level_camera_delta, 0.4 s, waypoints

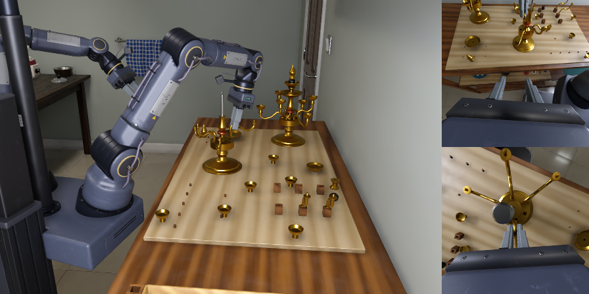R 46 421 1296, -21 97 -8, -36 0 93, 7. L -288 352 1402, 66 73 -17, -25 0 -97, 42. Base. Camera 581, 0 36 93, 100 0 0

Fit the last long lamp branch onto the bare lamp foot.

R498501502500494500493 L500500500 B500500500
